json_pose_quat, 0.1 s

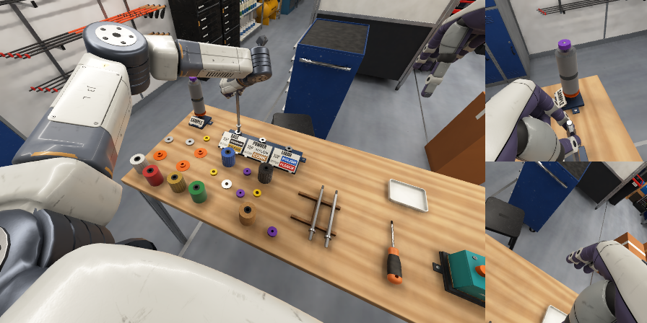R 611 -134 455, 0 0 -100, 100 0 0, 96, tips 15 -12 123, 21 106 124, 4 106 125, -13 107 122, -28 104 102. L 712 337 241, 48 5 -88, 10 -99 -1, 0, tips 17 -36 124, 16 -56 125, 7 -45 63, -10 -43 55, -22 -42 51. Base. Head 25 51. Camera 119 32 645, 57 27 -78, 43 -90 0
{"right": {"position": [0.611, -0.134, 0.455], "rotation": [0.000, 0.707, 0.707, 0.000], "gripper": 0.096, "thumb": [0.015, -0.012, 0.123], "index": [0.021, 0.106, 0.124], "middle": [0.004, 0.106, 0.125], "ring": [-0.013, 0.107, 0.122], "little": [-0.028, 0.104, 0.102]}, "left": {"position": [0.712, 0.337, 0.241], "rotation": [0.016, -0.967, -0.049, -0.249], "gripper": 0.000, "thumb": [0.017, -0.036, 0.124], "index": [0.016, -0.056, 0.125], "middle": [0.007, -0.045, 0.063], "ring": [-0.010, -0.043, 0.055], "little": [-0.022, -0.042, 0.051]}, "base": [0.000, 0.000, 0.000], "head": [0.441, 0.888]}

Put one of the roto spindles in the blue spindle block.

{"right": {"position": [0.610, -0.134, 0.455]}, "left": {"position": [0.712, 0.338, 0.238], "thumb": [0.018, -0.050, 0.119], "index": [0.018, -0.041, 0.119], "middle": [0.006, -0.045, 0.063], "ring": [-0.011, -0.044, 0.055], "little": [-0.022, -0.042, 0.050]}}
